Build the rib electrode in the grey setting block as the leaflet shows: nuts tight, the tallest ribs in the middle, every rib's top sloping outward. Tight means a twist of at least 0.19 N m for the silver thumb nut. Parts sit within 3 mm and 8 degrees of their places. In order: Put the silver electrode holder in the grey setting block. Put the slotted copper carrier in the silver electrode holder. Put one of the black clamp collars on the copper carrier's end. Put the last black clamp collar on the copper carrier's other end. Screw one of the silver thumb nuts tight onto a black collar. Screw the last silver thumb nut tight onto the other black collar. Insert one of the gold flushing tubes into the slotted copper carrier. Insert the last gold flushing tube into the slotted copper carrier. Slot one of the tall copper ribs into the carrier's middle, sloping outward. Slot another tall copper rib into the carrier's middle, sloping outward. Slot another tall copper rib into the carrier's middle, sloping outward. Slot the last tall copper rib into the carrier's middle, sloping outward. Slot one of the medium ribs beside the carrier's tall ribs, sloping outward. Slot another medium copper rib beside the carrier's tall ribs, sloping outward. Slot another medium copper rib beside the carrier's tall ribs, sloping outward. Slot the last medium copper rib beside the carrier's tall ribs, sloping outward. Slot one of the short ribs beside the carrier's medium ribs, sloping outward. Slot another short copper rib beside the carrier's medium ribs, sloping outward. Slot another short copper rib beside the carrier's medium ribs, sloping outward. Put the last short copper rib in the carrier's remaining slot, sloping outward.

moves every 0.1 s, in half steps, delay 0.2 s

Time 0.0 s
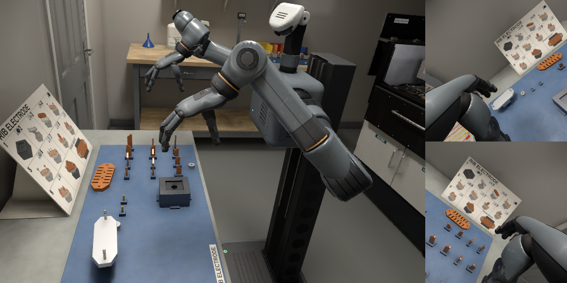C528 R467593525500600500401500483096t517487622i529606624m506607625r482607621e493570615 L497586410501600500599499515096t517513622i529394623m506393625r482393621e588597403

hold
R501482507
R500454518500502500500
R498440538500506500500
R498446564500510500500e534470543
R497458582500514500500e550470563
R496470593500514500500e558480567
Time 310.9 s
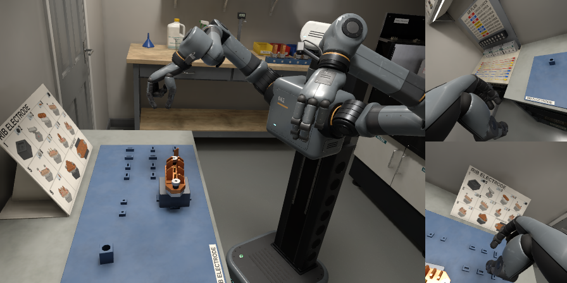C528 R467590489503599490400504506012t517527623i525566625m506544575r487540566e509550583 L558572406502600500552499586035t517479624i526428625m506428624r487460567e652565426

R462452580506484501500e510506562
R462452580505484503500e512508558
R464450581505482503500e514510555
R464452581505482503500e512510549
R462452580505484503500e513510543
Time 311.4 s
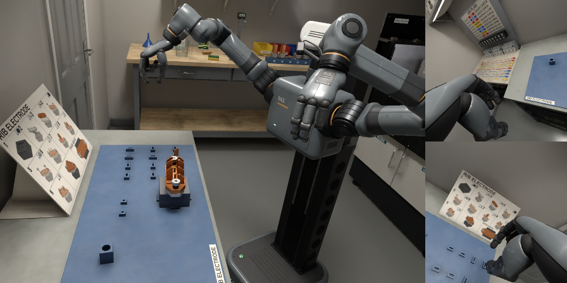C528 R456576513502600496401502488012t517527623i525566625m506544575r487540566e512552600 L558572406502600500552499586035t517479624i526428625m506428624r487460567e652565426

R463456578505484503500e512510538
R471480564504488502500e509512534
R481504544504492502500
R491512522
hold
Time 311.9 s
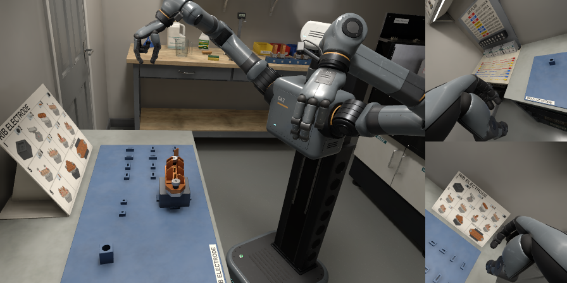C528 R449570530500600500403500477012t517527623i525566625m506544575r487540566e515555610 L558571406502600500552499586035t517479624i526428625m506428624r487460567e652565426

R499500497500500500500
R501500498
hold
Lt500503501i501495501m500504498
Lt499513502i501484502m500516488
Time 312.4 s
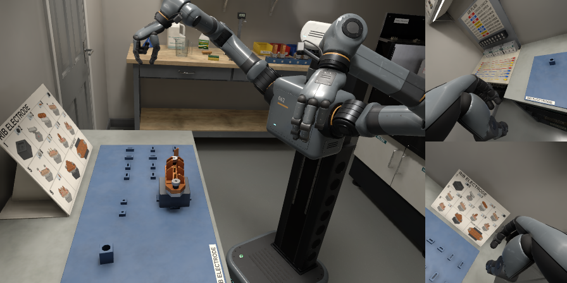C528 R448571530500600500403500476012t517527623i525566625m506544575r487540566e515555611 L558572406502600500551499586035t517479624i526428625m506428624r487460567e652565426

Lt500522501i502477501m500524472
Lt501526499i503473498m500523457
Lt501522496m500513468
Lm500503483
Lm500501494
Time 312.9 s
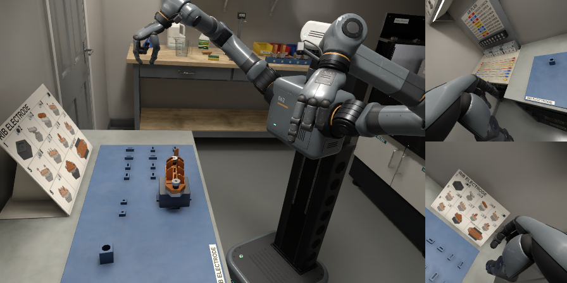C528 R448571530500600500403500477012t517527623i525566625m506544575r487540566e515555611 L558572406502600500551499586066t517509623i529396624m506457581r487460567e652565426

Lm500500495
hold
hold
hold
L486488522500504500500t500488502i500504501
L469482545502506501500t500483502i499510501
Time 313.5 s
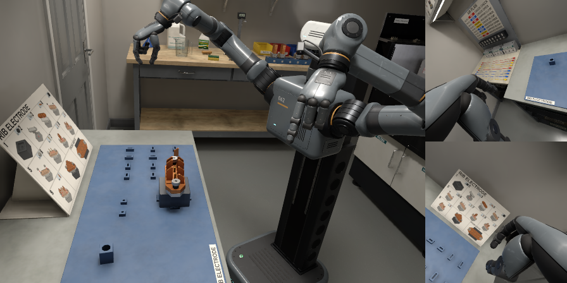C528 R448571530500600500403500477012t517527623i525566625m506544575r487540566e515555611 L558572406502600500551499586070t517513621i529396624m506457575r487460567e652565426

L454500566502508501500t500482501i499511500
L443526578504510502500t499486500i499509499
L440540584504512502500t499486500i499508499
L443540583504512502500t500485500i499511500
L443540583504512502500t500486500i499512500e460470506
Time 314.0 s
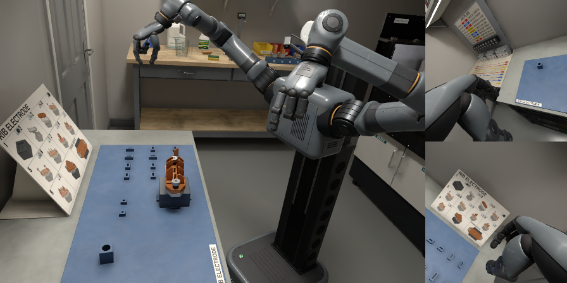C528 R448571530500600500403500477012t517527623i525566625m506544575r487540566e515555611 L546574424501600502558498581040t517490623i527411625m506457575r487460567e644559426

L442540585504512502500t500490500i499512500
L442538585504512502500t500494500i499512500
L440540584504514500500t500496500i499512500
L441540582506514501500t501498499i500507499m500500499r500500499e442472512
L443540583505512503500t500502500i500502500m500499500r500501500e439472517
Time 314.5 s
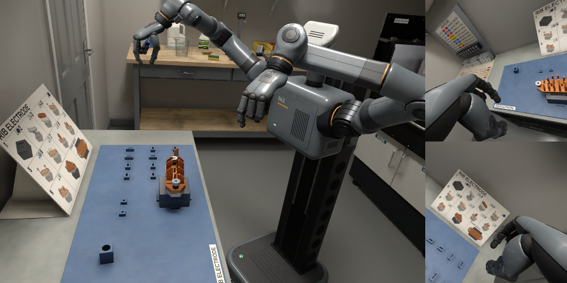C528 R448571530500600500403500477012t517527623i525566625m506544575r487540566e515556611 L532584444501600504566496575017t517476623i526428625m506457575r487460567e631551427

L443538583504512502500t501500500i500503500r500501500e433476519
L442540585504512502500t500491498i499511497m500500499r500500499e428480521
L440540584504512502500t500500501i500501500m500500501r500499500e424484523
L441538582504512502500t500498500i500502500m500501500e422488527
L441538582505512503500t500503501i501494502m500500501r500500501e422492531
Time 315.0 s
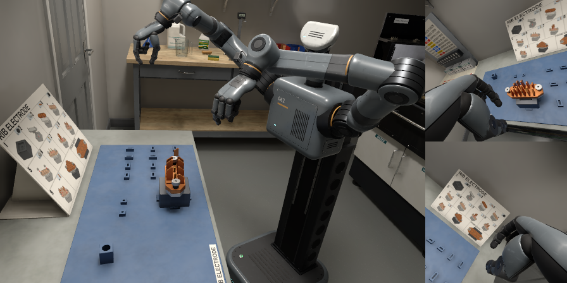C528 R448570530500600500403500477012t517527623i525566625m506544575r487540566e515556611 L516595467502600507574494567007t517471622i525439623m506456574r487460566e612545433

L441540582505512503500e422498536
L441538582504512502500e423502539
L440538584504512502500i500499500e421508542
L440538584504512502500e424512546
L441540582504512502500e426518549
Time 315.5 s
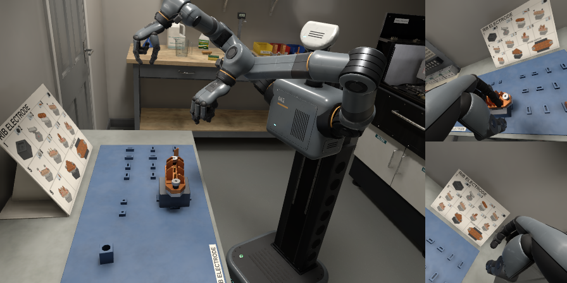C528 R448571530500600500403500477012t517527623i525566625m506544575r487540566e515556611 L499607492502599511582492557012t517473623i525434625m506456575r487460567e590544444

L443542578504512502500e431522549
L445548575504510502500e434528549
L454560562504508502500e442532542
L463572548504508502500e453536534
L473578533e460538524
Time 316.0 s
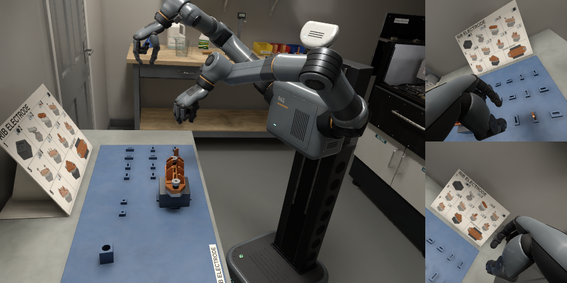C528 R448571530500600500403500477012t517527623i525566625m506544575r487540566e515555611 L485619511504599513587490549012t517473623i525434625m506456575r487460567e571551457

R501498498 L483582520501502503500e467538516
L489582512501502503500e471536512
L492580507e477534508
L496570503e481530506
L500556500e486526501
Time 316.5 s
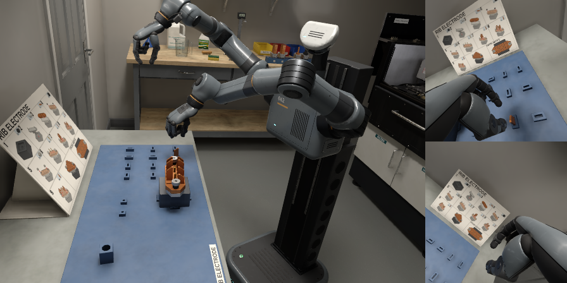C528 R448570530500600500403500477012t517527623i525566625m506544575r487540566e515556611 L480640519504599514589490545012t517473623i525434625m506456575r487460567e562561462

L501532498e493514501
L501510498
hold
hold
hold
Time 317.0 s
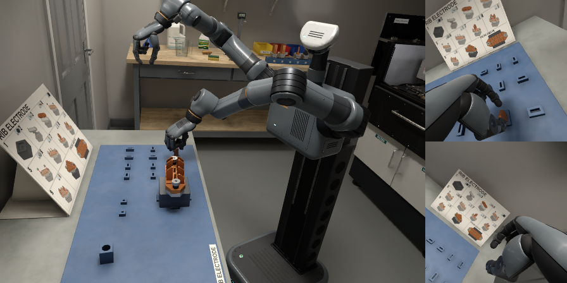C528 R448571530500600500403500477012t517527623i525566625m506544575r487540566e515556611 L480651519503599514589490545012t517473623i525434625m506456575r487460567e560564463

hold
L498512499t500495500i500505500
L498524499
L498520499i500505500
Lt500496500i500506500
L500500500t500499499i500502499
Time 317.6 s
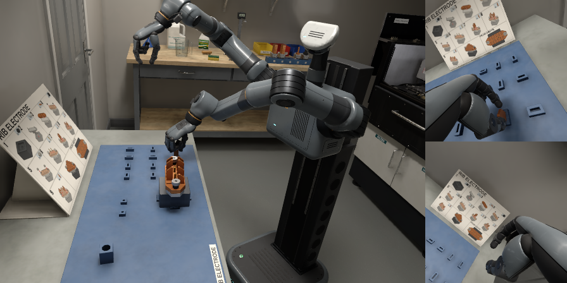C528 R448570530500600500403500477012t517527623i525566625m506544575r487540566e515556611 L480654519503599514589490545006t517470623i525438625m506456575r487460567e559566463

L502498501t501495499i500505498m500500498r500500498
L500488500t501492498i500507497m500500497r500500497
L500474500t501495499i500504499
L500470500t501496499m500500497r500500497
L500476500t501497499m500500497r500500497
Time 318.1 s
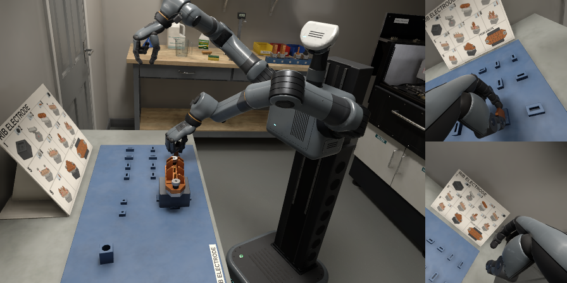C528 R448571530500600500403500477012t517527623i525566625m506544575r487540566e515556611 L480651519503599515589490545005t517469623i525439625m506456572r487460564e560565463

L501486498m500500497
L500494500r500499498
L500498500501502498500
hold
L500500500500500500500
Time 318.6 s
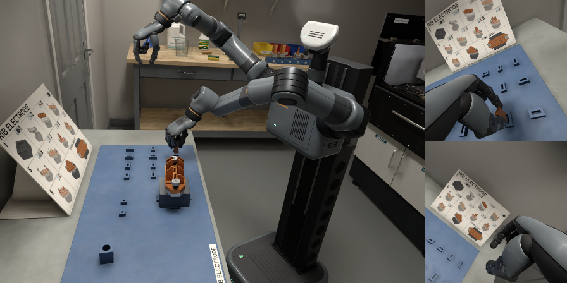C528 R448570530500600500403500477012t517527623i525566625m506544575r487540566e515556611 L480648519503599514589490545005t517469623i525439625m506456569r487459561e561564462

hold
hold
L502466492e514478496
L501432480e524464488
L501416464t501496499e532462474
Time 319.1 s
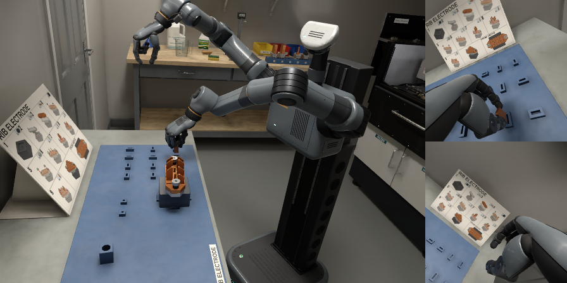C528 R448571530500600500403500477012t517527623i525566625m506544575r487540566e515556611 L480648519504599515589490545005t517469623i525439625m506456569r487459561e562562462

L503424447e535470464
L503434429e540474458
L503444418
L501450408
L504460403499500497500
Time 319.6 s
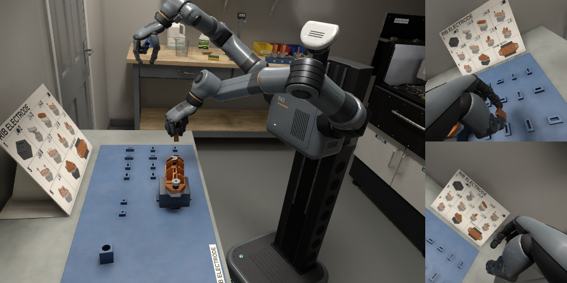C528 R448571530500600500403500477012t517527623i525566625m506544575r487540566e515556611 L480628505504599515589490545005t517469623i525439625m506456569r487459561e572554452

L504466398
L504468398t501496499i500505498m500500499e542498459
L504470398t501495499i500506498m500500498e541498465
L502468397t501494499r500499499e537502468
L503468395t501492498i499507498m500500497r500499498e532506469
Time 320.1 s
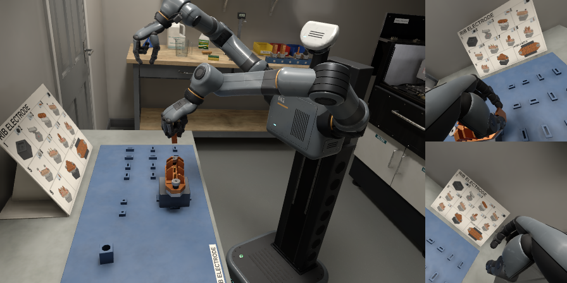C528 R448570530500600500403500477012t517527623i525566625m506544575r487540566e515556611 L481618478505599515589489544005t517469623i525440625m506456568r487459561e583554439

L504470398499498497500i499508498r500499497
L504484403t501492498i499508497m500499498
L504502412t502492498i499509497m500499498
L502530431i499508497r500500499
L501552455e506518485
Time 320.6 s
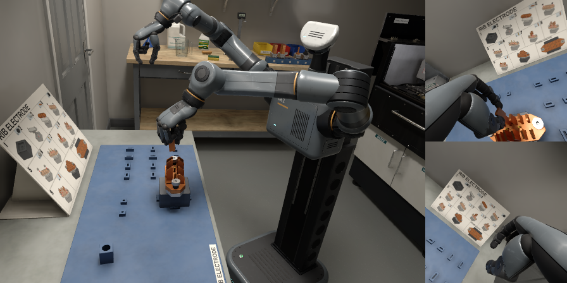C528 R448570530500600500403500477012t517527623i525566625m506544575r487540566e515556611 L482612449506599515588488545004t516469623i525440625m506455565r486457557e590557432

L501562476t502493499i499507498e498516490
L501560489t502496499i500504499e498516492
L502554496i500503499m500501502r500500502
L500544500t502496499m500501503r500501503
L500526500t501496499m500501503
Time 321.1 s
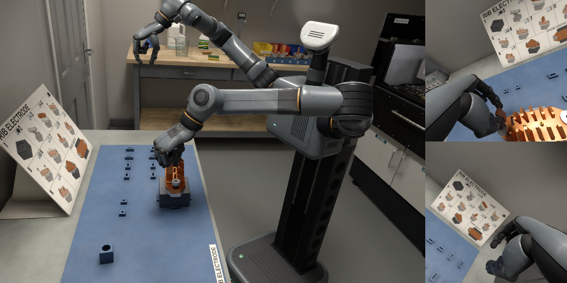C528 R448571530500600500403500477012t517527623i525566625m506544575r487540566e515556611 L482625442506599515588488545005t517469623i525440625m506455564r486458557e590562429

Lm500500503r500501502
hold
hold
hold
hold
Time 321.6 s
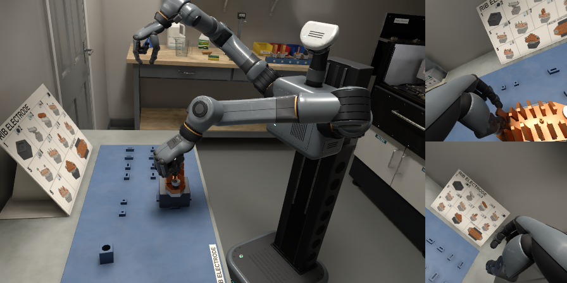C528 R448570530500600500403500477012t517527623i525566625m506544575r487540566e515556611 L482630442506599515588488545005t517469623i525439625m506456568r487459560e590563428

L502498501
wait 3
L500502500
L500504504
L501506507500498500500
L501506507
L502508505499498502500
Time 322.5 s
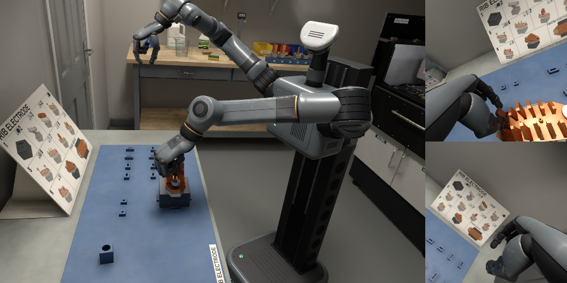C528 R448570530500600500403500477012t517527623i525566625m506544575r487540566e515556611 L482631443506599515588488546005t517469623i525439625m506456568r487459560e590563428

L501510503
L502510501501500503500
L502510501500502504500
L504510500500500504500i500505499
L503508499t501495499i500506498
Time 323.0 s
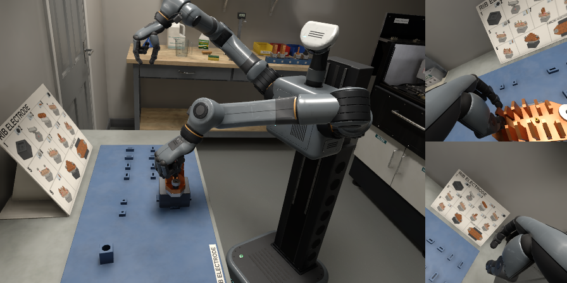C528 R448570530500600500403500477012t517527623i525566625m506544575r487540566e515556611 L482632444504599514588490546005t517469623i525439625m506456568r487459560e590564428

L503504499500500500500i500507498m500500499r500500499
L502504501t500494499i499508498m500500498r500499498
Lt501493498i499509497m500500497
Lt501492498i499510497m500500497r500499498
L501504498t501496499i500505498m500500499r500500499
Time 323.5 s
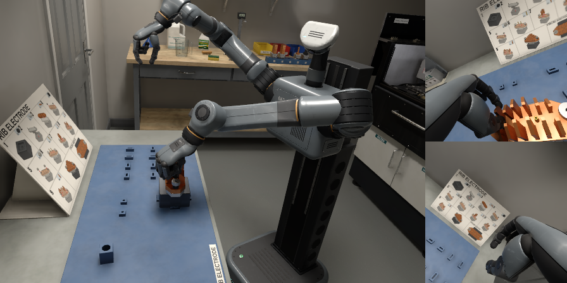C528 R448570530500600500403500477012t517527623i525566625m506544575r487540566e515556611 L482633444502599514588492546004t517468623i525439625m506456567r487458559e591564427

Lt501500500i500499500m500500502r500501501
L498504499t500501500
Lt500502500i500499500
L498500499t500503500i500498500
L498496499t500504500i500497500
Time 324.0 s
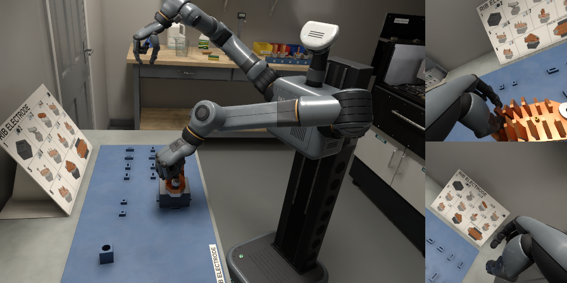C528 R448570530500600500403500477012t517527623i525566625m506544575r487540566e515556611 L482634444502599514588491546006t517469623i525437625m506456567r487459559e590565427

L500484500t500504500
L500466500
L504446502e510476507
L510426503t500499500m500500501r500500501
L525416509t500499500m500500502r500500502
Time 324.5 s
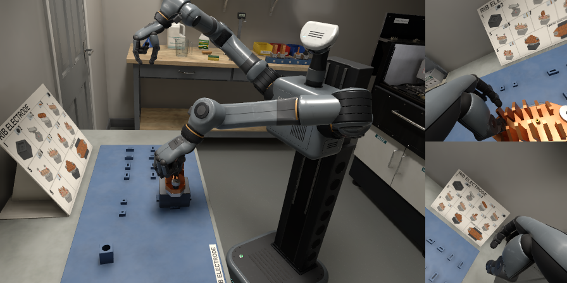C528 R448570530500600500403500477012t517527623i525566625m506544575r487540566e515556611 L482629443502599514588491546012t517473623i525434625m506456567r487459559e591562428

L543416513t500500501m500500504r500501504
L552430514m500500505r500501505
L550448513m500500505r500501505e546476499
L536470510r500500503
L515488506
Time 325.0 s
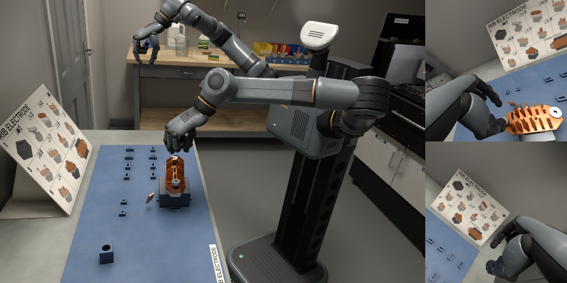C528 R448570530500600500403500477012t517527623i525566625m506544575r487540566e515556611 L491609446502599514588492546012t517473624i525434625m506456572r487460564e602555428

Lm500500501r500500501
hold
hold
hold
B500500499
